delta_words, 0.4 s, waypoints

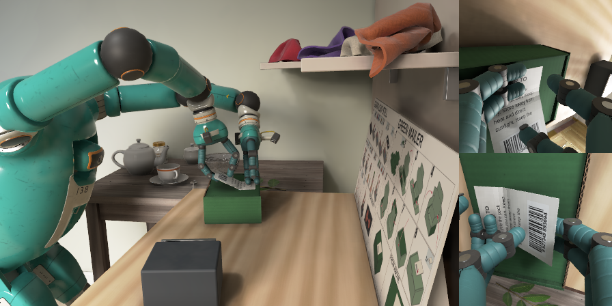R -29 277 1042, 24 97 1, -97 24 0, 21, tips 0 -20 146, 12 17 145, -12 20 146. L 50 284 1028, 1 77 -64, 0 -64 -77, 22, tips 0 21 146, 12 -18 146, -12 -18 146. Base. Camera 1192, -1 21 98, 100 4 0

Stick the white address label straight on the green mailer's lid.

R left 18 tipleft 3 open 3t500500500i500504501m500500500 L right 1 down 9 away 2 tipaway 0 open 14t500500500i500485503m500488503 B500500500
